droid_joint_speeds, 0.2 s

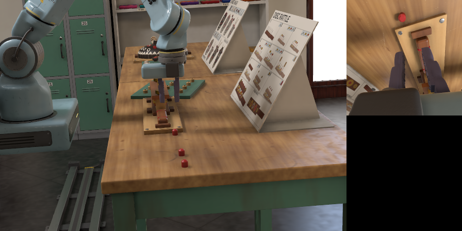R joints 3 34 -31 114 15 45 33, 471 -198 91, 0 0 -100, -100 10 0, 25. Torso joints 505. Base. Camera 386 -1626 405, 5 97 -25, 100 -7 -6

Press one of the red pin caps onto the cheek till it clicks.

[0.37, 0.22, 0.23, -0.12, 0.11, -0.20, -0.48, 0.65, 0.000, 0.000, 0.000, 0.00]
